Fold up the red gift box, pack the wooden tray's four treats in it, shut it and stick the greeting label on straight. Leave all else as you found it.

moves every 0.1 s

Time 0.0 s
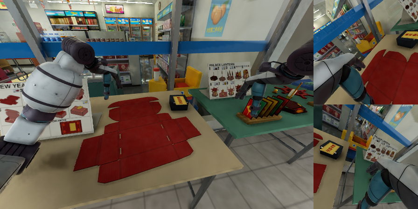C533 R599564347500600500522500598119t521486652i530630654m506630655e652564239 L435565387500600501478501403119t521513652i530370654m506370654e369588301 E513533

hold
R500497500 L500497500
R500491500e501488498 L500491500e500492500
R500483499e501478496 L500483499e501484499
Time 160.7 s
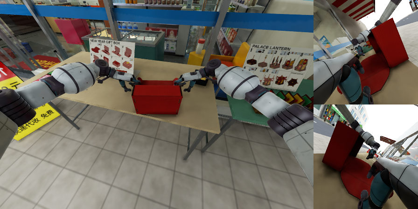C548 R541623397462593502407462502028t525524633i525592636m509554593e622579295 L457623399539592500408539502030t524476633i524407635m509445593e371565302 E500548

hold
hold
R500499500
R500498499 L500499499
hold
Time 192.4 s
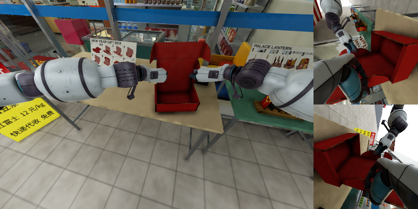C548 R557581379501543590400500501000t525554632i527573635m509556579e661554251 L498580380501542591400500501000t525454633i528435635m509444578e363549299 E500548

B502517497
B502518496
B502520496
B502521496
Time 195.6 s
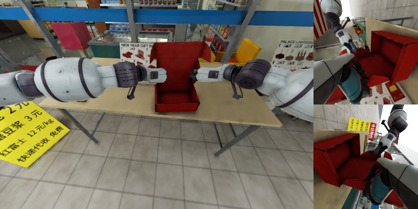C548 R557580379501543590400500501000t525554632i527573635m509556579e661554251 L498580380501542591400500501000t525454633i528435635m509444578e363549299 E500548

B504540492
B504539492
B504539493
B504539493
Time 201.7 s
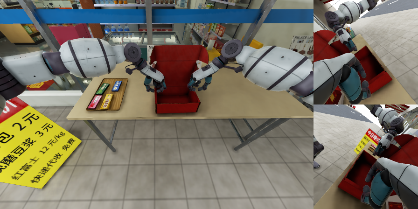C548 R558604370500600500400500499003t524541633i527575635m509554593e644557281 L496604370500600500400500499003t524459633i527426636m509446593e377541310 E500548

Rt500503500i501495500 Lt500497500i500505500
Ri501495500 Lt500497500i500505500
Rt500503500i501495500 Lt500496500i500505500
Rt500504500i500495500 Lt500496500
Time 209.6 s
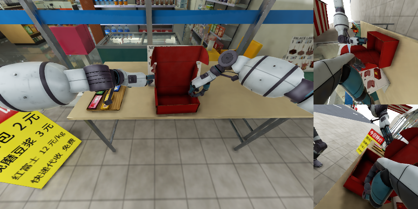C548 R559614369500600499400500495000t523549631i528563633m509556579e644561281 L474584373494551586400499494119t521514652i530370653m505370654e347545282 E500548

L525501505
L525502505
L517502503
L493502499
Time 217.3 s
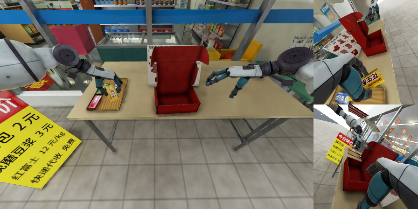C548 R583590356472595512414469540119t521486652i530629654m505630655e665547240 L432599366499600499413499451045t522475653i530410655m506409654e339530269 E500548

L540500484501479500500
L540499485501479500500
Re500499500 L541500484500479500500e509507516
L543500484500478500500e511520521
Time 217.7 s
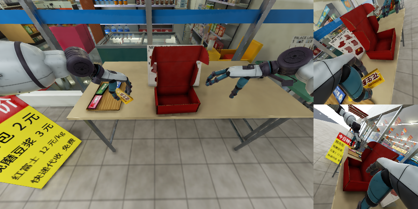C548 R583590356472595512414469540119t521486652i530629654m505630655e665547240 L451599358500600499436499424045t522475653i530410655m506409654e341529273 E500548

L547501483501476500500t500489499e520525531
L550499483501474500500e528519540
L552498484501472500500e538510549
L554499488500472501500e550505557
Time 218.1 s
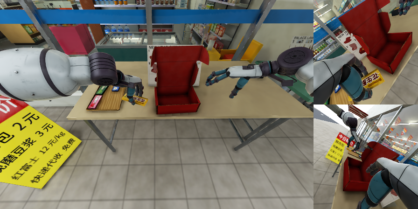C548 R583590356472595512414469540119t521486652i530629654m505630655e665547240 L469599351501600499464500407046t521475653i530410655m506409654e353537289 E500548

L556500493500472501500e565502562
L556501499500476502500e571501559
L556501504500483502500e569502550
L555500508500490501500e565501540
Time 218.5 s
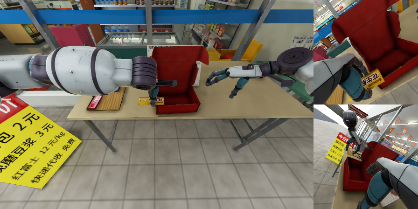C548 R583590356472595512414469540119t521486652i530629654m505630655e665547240 L496599350501600500504500400046t521475653i530410655m506409654e380538313 E500548

L554501510e560501532
L551501516e555501525
L548500525e548501519
L542500533e543500515
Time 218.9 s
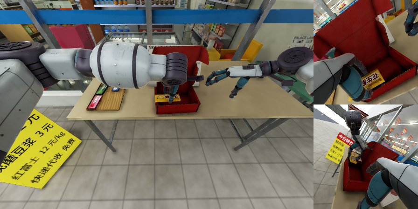C548 R583590356472595512414469540119t521486652i530629654m505630655e665547240 L518599357500600499507499400046t521475653i530410655m506409654e404538324 E500548

L536502540e538501512
L525502534
L511500517
L501500503
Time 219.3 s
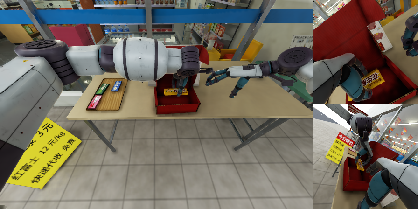C548 R583590356472595512414469540119t521486652i530629654m505630655e665547239 L529599369500600499507499400046t521475653i530410655m506409654e416538327 E500548

hold
L499500500501500500500
L501509502
L502523503
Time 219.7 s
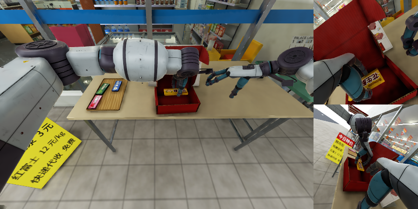C548 R583590356472595512414469540119t521486652i530629654m505630655e665547240 L529599369500600500507500400046t521475653i530410655m506409654e416539328 E500548

L502534503e504517500
L502537504e505516500
L502537504
L502537504
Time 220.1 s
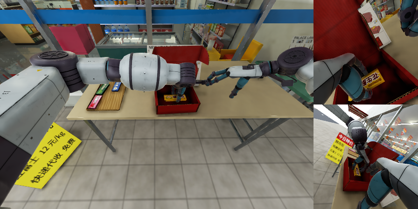C548 R583590356472595512414469540119t521486652i530629654m505630655e665547240 L530616371500600500507500400046t521475653i530410655m506409654e418547328 E500548

L502532502
L501523501e503511499
L501514500
L500507500
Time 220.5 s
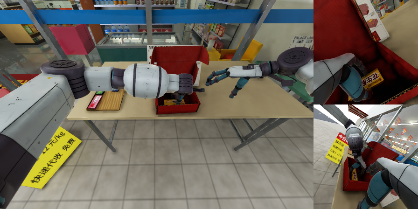C548 R583590356472595512414469540119t521486652i530629654m505630655e665547240 L531627372500600500507500400046t521475653i530410655m506409654e420553327 E500548

L500505499t500494499i500504499m500502500
Lt500499500i500501500m500501500
Lt500501500i500499500m500499500
hold
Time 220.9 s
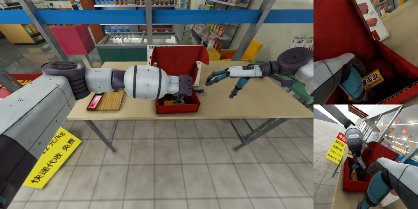C548 R583590356472595512414469540119t521486652i530629654m505630655e665547240 L531628372500600500507500400048t521477653i530409655m506408654e420554327 E500548

Lt500501500i500499500m500499500
Li500498500m500498500
Lt500505500i500494500m500495500
Lt500506500i500493500m500494500
Lt500504500
hold
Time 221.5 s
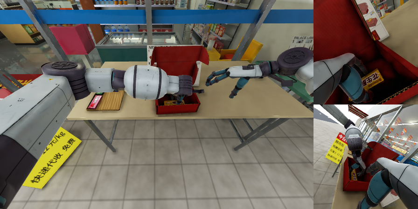C548 R583590356472595512414469540119t521486652i530629654m505630655e665547240 L531628372500600500507500400061t521483653i530402655m506402654e420554327 E500548

hold
hold
L500489500
L500470499e498483502
L501456497e496476502
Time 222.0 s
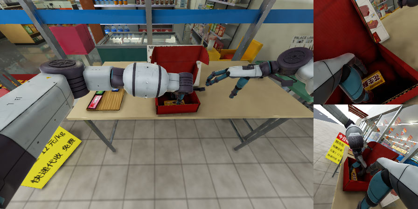C548 R583590356472595512414469540119t521486652i530629654m505630655e665547240 L531625372500600500507500400061t521483653i530401655m506401654e419551327 E500548

L501452495e497474502
L501457488e499475502
L502463477
L503469467
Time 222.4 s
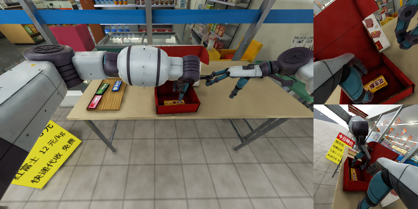C548 R583590356472595512414469540119t521486652i530629654m505630655e665547240 L532604366501600500507500400061t521483653i530401655m506401654e418541328 E500548

L503474461e502487501
L490483466t501503500i500498500m500497500e491489498
L469493480e470495492
L452500491t500502500i500498500e454499486
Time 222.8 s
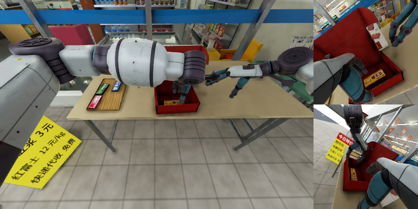C548 R583590356472595512414469540119t521486652i530629654m505630655e665547240 L529596353500600501507501400064t521484653i530400655m506400654e412537327 E500548

L446504493e447501482
L447504493499504500500e443500477
L449503493499512500500e437499470
L449502495499518500500e434499463
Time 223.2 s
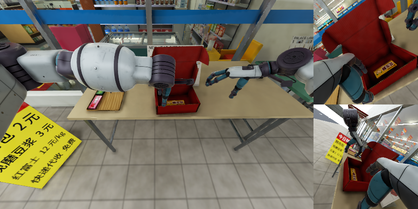C548 R583590356472595512414469540119t521486652i530629654m505630655e665547240 L504598350501600501499501400066t521485654i530399655m506399654e387537317 E500548

L448502498499520500500e434500457
L449502505499521500500e439500454
L451501514499521499500e445498453
L455501524499521499500e457497459
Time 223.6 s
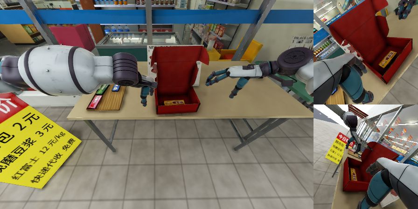C548 R583590356472595512414469540119t521486652i530629654m505630655e665547240 L482598352500600500468500405066t521485654i530399655m506399654e362537298 E500548

L459500532500521499500e469497467
L462499537500521499500
L464499540500521499500
L465499541500521499500
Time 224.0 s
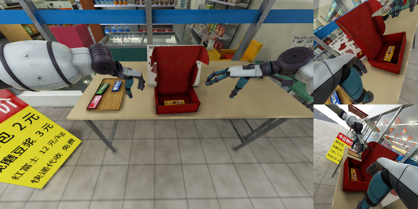C548 R583590356472595512414469540119t521486652i530629654m505630655e665547240 L466598367500600500440500420066t521485653i530399655m506399654e351536287 E500548

L464499540500520499500
L465499540500520499500
L465500539500521500500e506505507
L465499539501521500500e511506513
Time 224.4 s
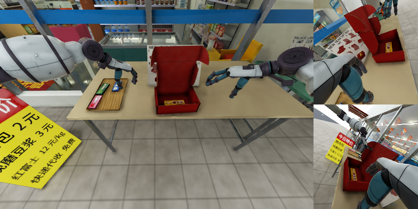C548 R583590356472595512414469540119t521486652i530629654m505630655e665547240 L451597384500600500418500442066t521485654i530399655m506399654e352538288 E500548

L465499539500521500500e515509517
L466500539500521500500e520510522
L466499539500521500500
L466500539500521501500
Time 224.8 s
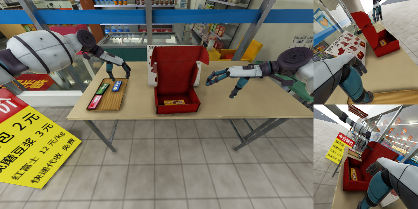C548 R583590356472595512414469540119t521486652i530629654m505630655e665547240 L436597400501600499404501470066t521485654i530399655m506398654e360542296 E500548

L466500538501521501500
L469506535501519501500
L472516532500515502500
L478529525500511502500e545506530
